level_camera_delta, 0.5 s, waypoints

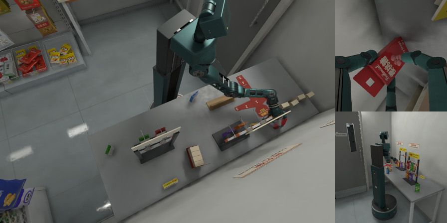R 884 1163 367, 59 71 -39, 18 36 92, 55, tips 0 -38 152, 26 15 150, -34 20 152. Base. Camera 1226, 6 94 35, 100 -7 0

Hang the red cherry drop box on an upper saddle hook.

R495451501499500500485t500507498i500499500m509494497 B500500500
